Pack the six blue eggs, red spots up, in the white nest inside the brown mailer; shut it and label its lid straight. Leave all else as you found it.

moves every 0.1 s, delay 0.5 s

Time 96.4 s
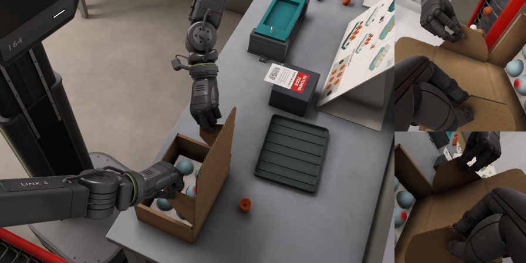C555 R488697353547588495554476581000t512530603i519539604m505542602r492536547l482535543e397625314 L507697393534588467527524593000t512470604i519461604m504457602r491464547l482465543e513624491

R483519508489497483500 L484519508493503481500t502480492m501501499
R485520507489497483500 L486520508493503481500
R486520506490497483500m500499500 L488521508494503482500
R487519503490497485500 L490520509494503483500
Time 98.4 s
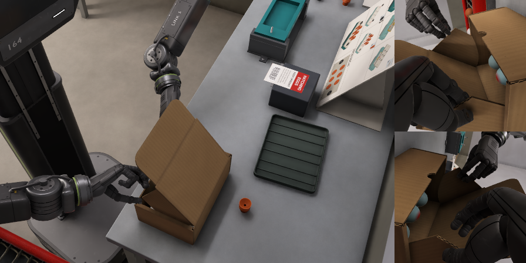C555 R467707361585548479536478591023t512520605i519557605m505556605r492534551l482533546e354666330 L495712401572548449548520586000t511470604i519462604m504457602r491464547l482465543e506650495

R500481528521509497500t500495500e499518519 Lt502482493i493518489m501501500
R502482524521509497500m500503500r500499502l501499501e499519521
R503482521521509497500
R504482518521509497500r500500501
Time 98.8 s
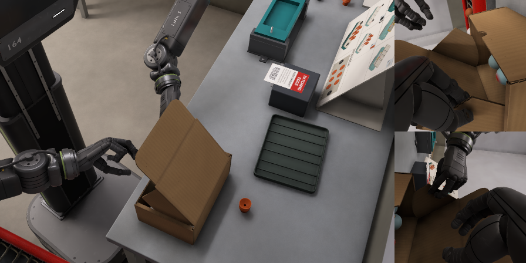C555 R463700375585550483542456579024t513521604i519558606m505557605r492534553l482534549e351670334 L495712401572548449548520586000t511470604i519462604m504457602r491464547l482465543e506650495

R505483516521509497500
R506483513521509497500
R508483511521510497500
R508484508520510497500
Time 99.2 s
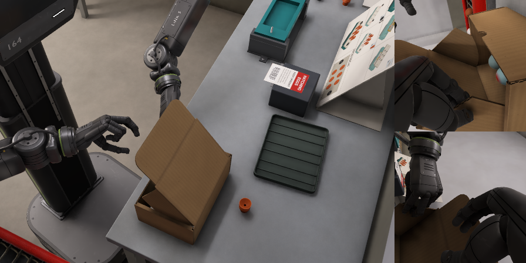C555 R463693384585551486548436560033t513517604i519562606m505562605r492534555l482533550e350676341 L495712401572548449548520586000t511470604i519462604m505457602r491464547l482465543e506650495

R509484506520510497500
R510485504520510497500
R511485502520511497500e510516526 Lt503482493m500500501
R512485500520511497500e512515526
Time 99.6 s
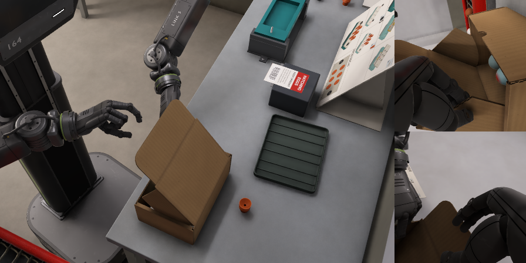C555 R465687390585552490552422536034t513516604i519563606m505563605r492534556l482533550e351683350 L495712401572548449548520586000t511470604i519462604m505457602r491464547l482465543e506650495

R511486499520510498500
R510488498518509498500 Lt503483493i493517490m499503497
R508490499514507498500
R505493499508505498500
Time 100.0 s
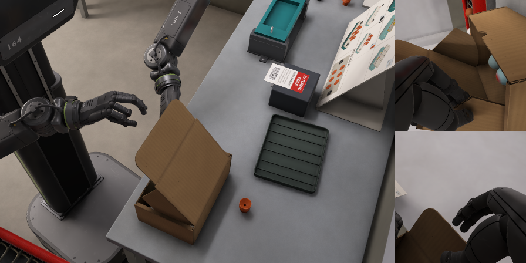C555 R468682392585551492552415509034t513516604i519563606m505563605r492534556l482533550e353689360 L495712401572548449548520586000t511470604i519462604m505457602r491464547l482465543e506650495

hold
R500499500501501500500
Li493518489m500502499
hold
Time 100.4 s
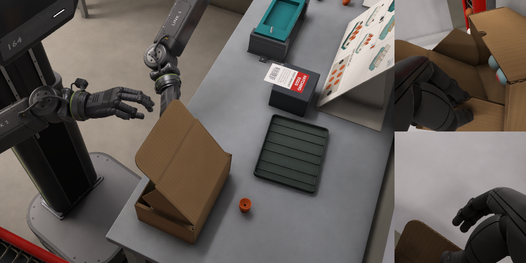C555 R472677391586551494549415483034t513516604i519563606m505563605r492534556l482533550e357693368 L495712401572548449548520586000t512470604i520462604m505457602r491464547l482465543e506650495

R500500500
R507501498501500503500
R514504495502501505500t500503500i500497500m500497500
R517507493t500505500i500494500m500495500
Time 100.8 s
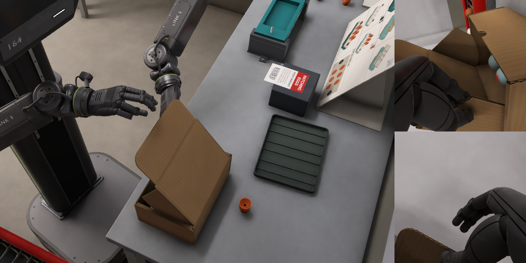C555 R474676391586550494548415477034t513516604i519563606m505563605r492534556l482533550e358694370 L495712401572548449548520586000t512470603i520462604m504457602r491464547l482465543e506650495

R516511493501501503500t500505500m500495500
R513514494t500504500i500494500m500495500
R510514495t500504500i500494500m500495500 Lm500501500
R506510497t500504500i500494500m500495500
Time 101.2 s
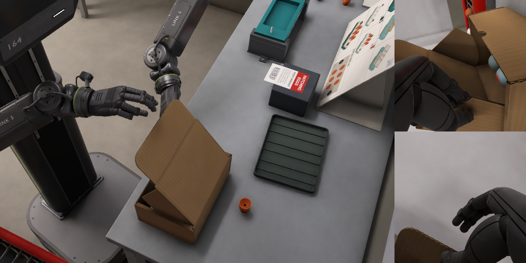C555 R475677390585552494549416477034t513516604i519562606m505562605r492534556l482533550e360694369 L495712401572548449548520586000t512470603i519462604m505457602r491464547l482465543e506650495

Rt500504500i500494500m500495500
Rt500504500i500494500m500495500
Rt500504500i500494500m500495500 Lt502487496i495514493
Rt500505500i500494500m500495500 Lt500496499i498505498m500501500
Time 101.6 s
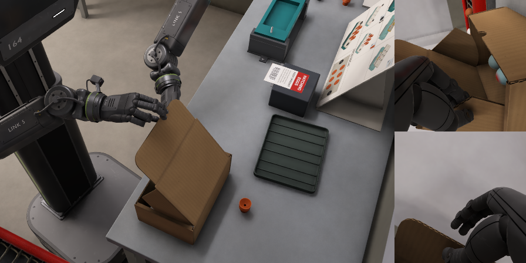C555 R481681388583555494552418475022t513522604i519556606m505556605r492534556l482533550e364695369 L495712401572548449548520586000t512470603i519462604m505457602r491464547l482465543e506650495

Rt500505500i500494500m500494500 Lt500501500i500499500m500499500
Rt500505500m500494500 Lt500501500m500498500
Rt500505500i500498499 Lt500502500i501496501m500497500
Rt500506498i499495498m500498498 Lt500502500m500497500
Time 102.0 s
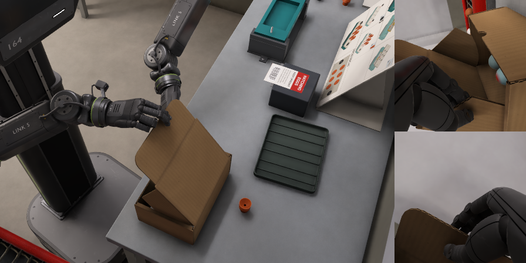C555 R482683387583555494552418475011t513526605i520548606m505550606r492534556l482533550e364695370 L495712401572548449548520586000t512470603i519462604m505457602r491464547l482465543e506650495

Rt501515494i498492497m500495496r500500498l500500498 Lt501506500i500492500m500494501r500501501l500500501
Rt503523489i497488495m499492494 Lt501508501i501482500m500490502
Rt503525488r500500497 Lt501506500i500482498r500500504l501502504
R499500500l501500498 Lt501502500i500488499m501494501r500501503l501503504
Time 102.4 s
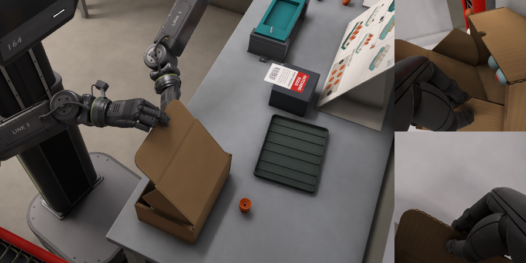C555 R482683387583555494552418475001t513530605i520544606m505544606r492534556l482533550e365695370 L495712401572548449548520586002t511472604i519460605m505455603r491464547l482465543e506650495

Rt503524489r500500498 Li500496500m501497501r500501506l501502505
Ri495489495r500500498l501500498 Li500500501
Lr500500504
Ri495488495r500500498l500500498 Lm500499500l500500501
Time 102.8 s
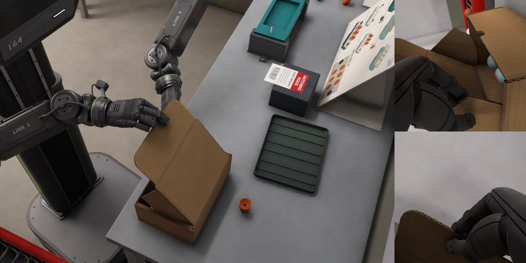C555 R482683387583555494552419475000t513531604i521541605m505541603r492534554l482533548e364695369 L496712401572548449548520586017t512478604i520450605m505447604r491465548l481465543e506650495

Ll500500501
Rt503522490i497487494r499500498l500500498
L497498502
L489490510500501500500
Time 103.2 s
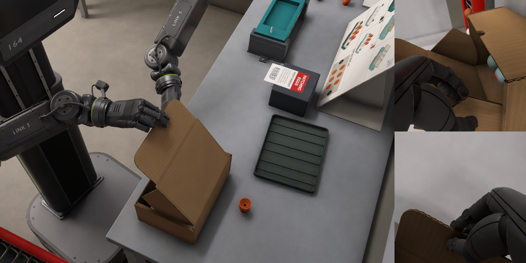C555 R482683387583555494552418475000t513532604i520542606m504542604r492534551l483533546e364695370 L496712401572548449548520586024t513479604i520442605m506443605r491466554l482467549e506650495

Rm501492496r500501498l500501499 L483482519499501501500
L489477523497500507500
L504478523495499513500
L519481519494498519500
L528484517493497521500
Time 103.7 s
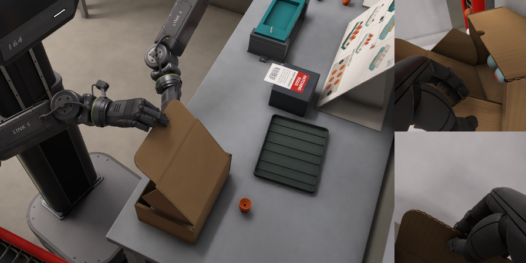C555 R482683388583555494552418475000t512532604i515542605m504542604r492533549l482533544e365695370 L495712402571548449548520586024t513479604i520442605m506442605r491466555l482467550e506649496

L533487513493498522500
L533489509494499521500
Rt502522490r500501499l500501499 L524493505496500515500e493492513
Le491503511
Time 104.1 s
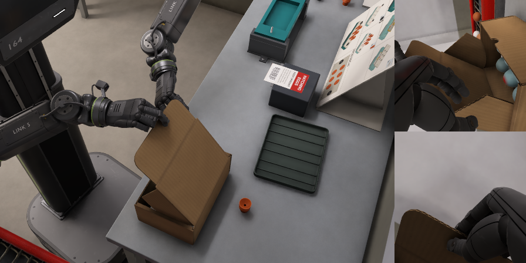C555 R482683388583555494552418475000t512532604i515542605m506542604r492534548l482534543e364695370 L493705409567553447546527585024t513479604i520442605m506442605r491466555l482467550e503643508

Le489510512
Le488513511
Le488513510
Le488513509
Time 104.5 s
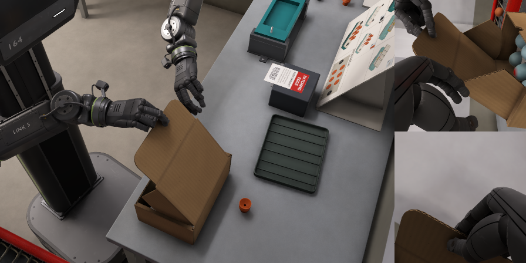C555 R482683388583555494552418475000t512532604i515542605m506542604r492534548l482534543e364695370 L504701413552564444535544583024t513479604i520442605m506442605r491466555l482467550e500637516

Rt502522490m498491495r500501500 Le488513509
Le487514509
Le486515508
Rt502522490i501486494 Le485516508
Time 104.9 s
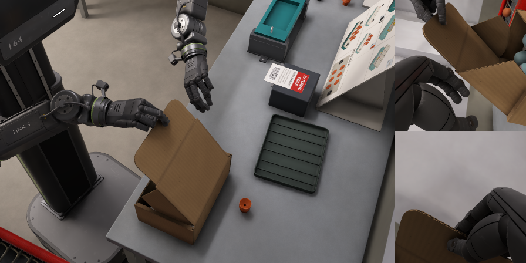C555 R482683388583555494552418475000t512532604i515542605m506542604r492535547l482535542e364695370 L506701414550566443533546582024t513479604i520442605m506442605r491466555l482467550e496640520

Le483517508
Ri501487494 Le482519507
Rt501522490i499491496 Le480520507
L502498499499501502500t500498500i500503500m500504500e477524506
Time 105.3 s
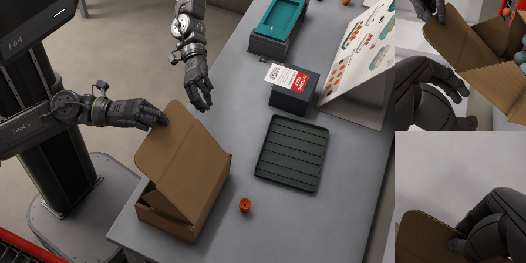C555 R482683388583555494552418475000t512532604i515542605m505542604r492536547l482535542e365695370 L506701414550566443533546582024t513479604i520442605m506442605r491466555l482467550e492645522

Ri500488495 L513498496499502509500t500497500i500504500m500505500e470537500
Ri498491497m499491495 L526499492499503516500i500504500e474543490
Ri498493497 L532503483499505520500t500497500i500504500m500505500e491540475
L532507472501507520500t500497500i500504500m500505500e513530461
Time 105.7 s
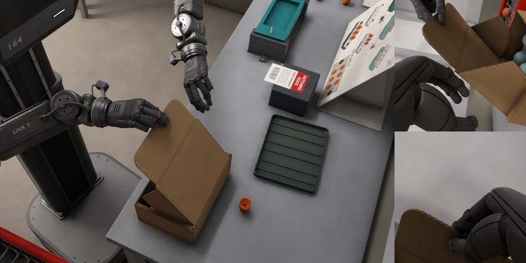C555 R482683387583555494552418475000t512532604i517542605m505542604r492536547l482535542e365695370 L506701414550566443533546582024t513479604i520442605m506442605r491466555l482467550e485651525

Ri498491497m501492496 L527514457504510518500i500504500m500505500
L521520446508512515500t500497500i500504500m500505500
L514524440511512511500t500497500i500504500m500505500
Ri496492497m497490493 L508525438513512508500i500504500m500505500
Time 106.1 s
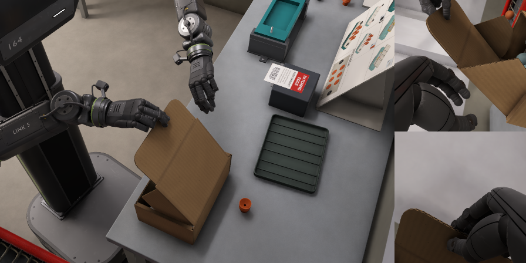C555 R482683387583555494552418475000t512532604i520543606m504542604r492536547l482535542e365695370 L511701412540571441529551581017t513476604i520446605m506447605r491466555l482467550e478665522

L503526439514511505500t500497501i500505500m500505500
L500526443514510502500t500497501i500505500
Ri497490496m497489494 L496525454512508501500t500496500i500505500
L492523469508506500500t500494500
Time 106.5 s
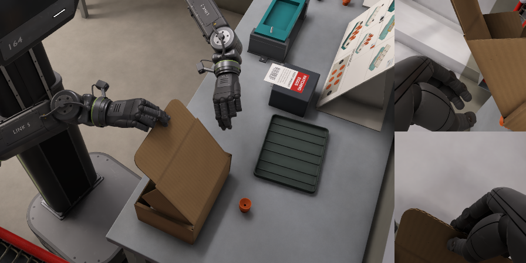C555 R482683387583555494552419475000t513532604i522543606m507542604r492536547l482535542e365695370 L520707397516580442527553580009t513473604i520451605m506453605r491466555l482467550e488673501

L488522487t500494500
R498500500500500499500t501521490i497491496m499490494 L486519499502501499500t500498499
R497501501499500498500 L489513503t500494498i499503499m499503499
R496502501498500496500m500492495 Lt500497498i499502499m499502499r500500499l500499499
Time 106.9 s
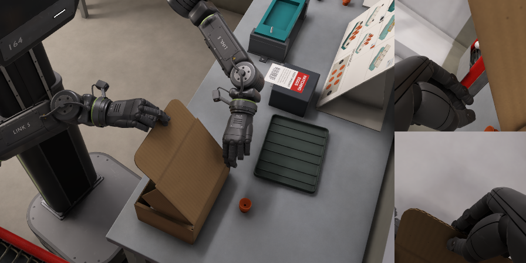C555 R482683387583555494552419475000t513532604i520543606m507542604r492536547l482535542e364695370 L521717377503589454535542583000t513470605i520456606m506458605r491466555l482467550e495674476

R494505502497500493500m503494497e489501514 Lt500495499i499503499r500500498l500499498
R492508503496500491500e485501520 L498499500
R490512504495500489500i496490496m500491495e484500520 L497499501r500500498l501500498
R490516505494500489500t501520491i496489496m499489494 Li500501499r500500498
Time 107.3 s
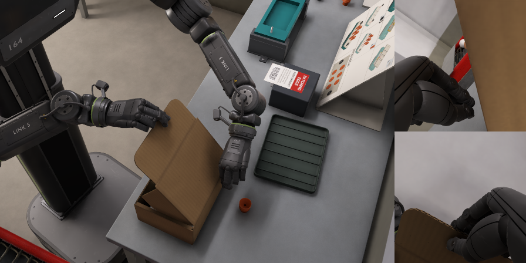C555 R482683388583555494552418475000t513532604i521543606m503542604r492536547l482535542e364695370 L518725372501591459539538584000t513466605i520458606m506458606r491466555l482467550e493675471

R490519505493500487500 Lt500496498r500500499
R492520504493500486500i497488495m502491495 Lt500497499i500501500
R495521502493499485500 Lr500500501l500500501
R497522501493499485500 Lt501495499m500502499
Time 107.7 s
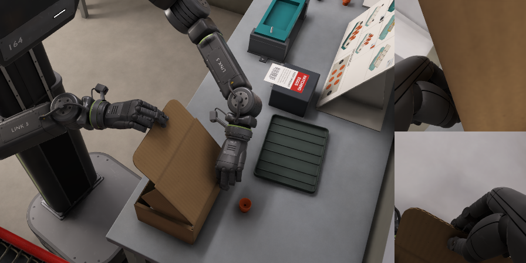C555 R480684388588548492545413478000t513533603i521544606m505543605r492536547l482535542e359695376 L517726372502591459539537584000t512466605i519459605m505459605r491466553l482467548e493675471

R499522500493499486500 Lr500500499l500499500
R502521500493500487500t500518492m500489494 Lm500501499r500500499l500500499
R504521499494500488500t502519491i494485493m500490494 Lt501496499l501500500
R506519498494500489500 Lr500500501l500500501
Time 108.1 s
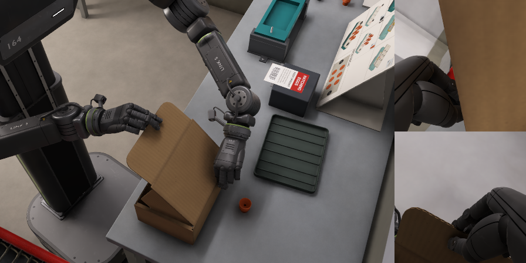C555 R477689390594533488531406485000t513534603i521544606m503543604r492536547l482535542e359694370 L516725372502591459539537584000t512466605i519460605m505459605r492466552l482467547e493675471

R506515498495500491500 Ll500500501
R504511498496500494500i496488495m502490495
R501506498498500497500
R501503499t503523489i496490496
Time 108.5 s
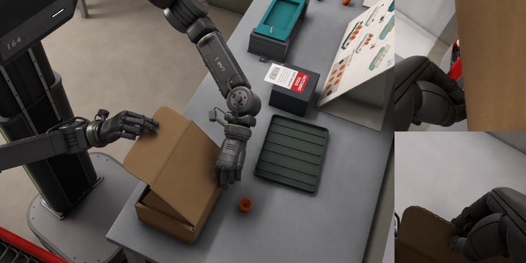C555 R475695390598515487514401493000t514535603i522545606m506544605r492536547l482535542e365694365 L517725372502591459538537584000t512466605i519460605m505459605r492466552l482466547e493675471

hold
hold
hold
hold
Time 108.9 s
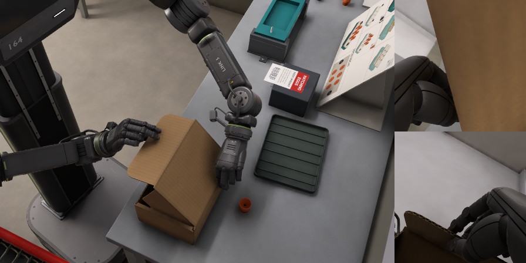C555 R477700390599504486504400498000t513533604i523542605m503545604r492536547l482535542e370694365 L517725372502591459538538584000t512466605i520460605m505459605r492466553l482467548e493675471

hold
hold
hold
hold
hold
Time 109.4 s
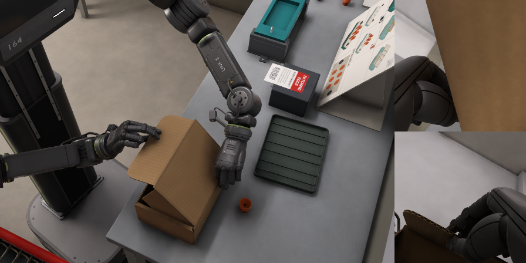C555 R477700390599503487503400499000t513533604i522543606m505545605r492536547l482535542e371694365 L517725372502591459538537584000t512466605i520460605m505459605r492466553l482467548e493675471

hold
hold
hold
hold
hold
hold
hold
hold
Rt503523489m499491496
hold
hold
hold
hold
hold
hold
hold
hold
hold
hold
hold
hold
hold
hold
hold
Rt503524488i495490496
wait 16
R503506499500502500500t503521490i498491497 L499500499500502500500
R505511499500503500500t501510496i499496499m500495498 L500499497500503500500
R507515498t500499500i499500500m500499500 L500497497500503500500
R508515497i499501500m500501500 L500494498
R508514497502501504500t500499500i500504501 L499490500
R507513497503500506500t501500499i500503500m500501499 L497486502
R506512498504500508500t501499499i500504500m499501499 L492484505
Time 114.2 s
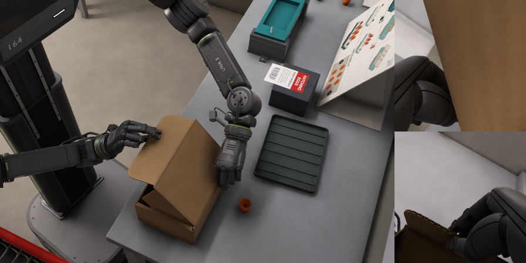C555 R477701390599503486503400499000t513533604i521544606m505546605r492536547l482535542e372695366 L517725372501591459539537584000t512466605i520460605m505459605r492466553l482467548e493675470

R506511498505500509500t501493499i500513499m500506499r500499504l500498502e497501505 L488483506
R504510499506500511500t501490500i500517498m500508499r500499503l500498504 L486485507
R503509499507500513500t501490500i500514496m501507499r500498506l500499503 L487487507
R501508499508500515500t500496500i500505498m501505499r500500503l500500505 L488489507
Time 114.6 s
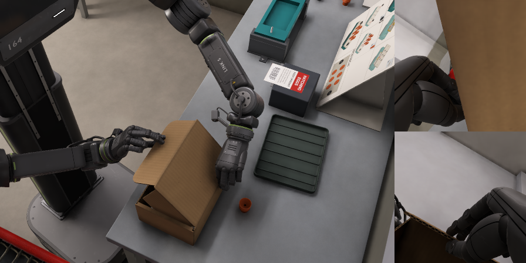C555 R479706389599504484504400498007t512528605i520546607m505550606r492536547l482535542e374695367 L517723371500591459541537583000t512466605i520459605m505459605r492466553l482467548e494674471

R501506499508501516500t500501500i500499500r500500503 L488490507
R499505500509501517500i500497501r500500502 L486490507
R498505501509500517500m500498501 L485491507
R497505502509500518500m500497501r500500502l501500501 L485491507
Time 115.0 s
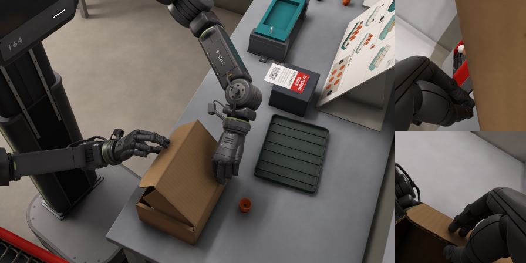C555 R481710389598516485515401492026t513520604i520558606m504559605r492535550l482533545e372695369 L514718373501591459541537583000t512466605i520459605m505459605r492466553l482467548e495673476

R497506502509500518500t499501500r500500502 L485493507e498501510
R497506502508500515500m500498501 L486495507
R497506502507500512500m500498501e488501526 L488498506
R497506501506500511500m500499502 L490499505
